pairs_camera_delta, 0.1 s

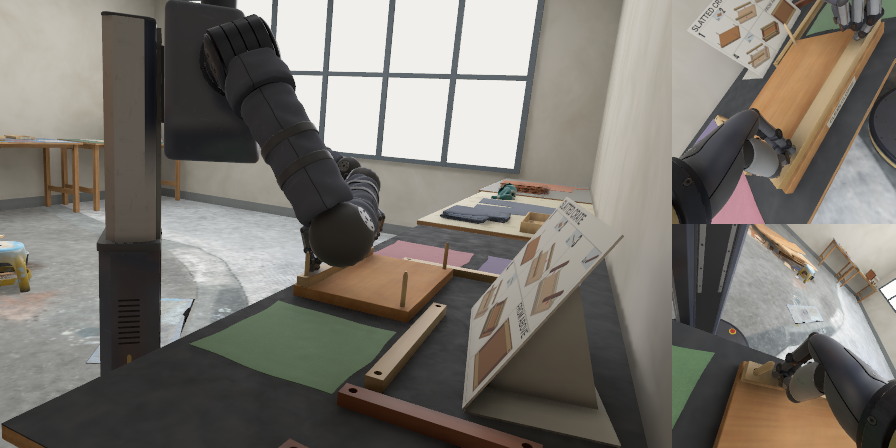R -49 93 1097, -8 98 20, -75 -19 63, 0, tips 14 46 119, 24 45 124, 4 47 124, -10 41 60, -22 40 54. L 70 58 1327, -6 98 18, -56 -18 81, 0, tips 13 -42 121, 24 -45 124, 4 -48 124, -10 -42 60, -21 -41 54. Base. Camera 1160, 8 -98 -19

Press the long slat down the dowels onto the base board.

R: position x=+2 y=+14 z=+1 rotation rx=-0.7 ry=+0.0 rz=-0.1 thumb thumb_x=-3 thumb_y=-5 thumb_z=+1 index index_x=+3 index_y=+8 index_z=+3 middle middle_x=-1 middle_y=+5 middle_z=+3 ring ring_x=+0 ring_y=+0 ring_z=+1 little little_x=+0 little_y=+0 little_z=+0 | L: position x=-1 y=+12 z=+5 rotation rx=+0.3 ry=-0.1 rz=+0.7 grip=+1 thumb thumb_x=-1 thumb_y=+1 thumb_z=+0 index index_x=+3 index_y=-7 index_z=+2 middle middle_x=+0 middle_y=-3 middle_z=+2 ring ring_x=+0 ring_y=+0 ring_z=+0 little little_x=+0 little_y=+0 little_z=+0 | base forward=+0 left=+0 turn_left=+0.0
